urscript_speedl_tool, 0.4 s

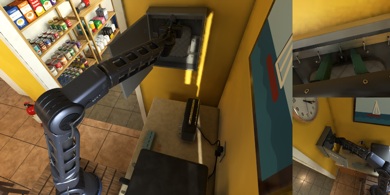R 100 441 869, 32 2 95, 95 -1 -32, 40. Camera 1031, -9 77 63, 99 12 0

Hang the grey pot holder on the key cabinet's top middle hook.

speedl(in_tool([0.001, 0.001, -0.083, 0.00, 0.00, 0.00]), a=5)
rq_move(161)
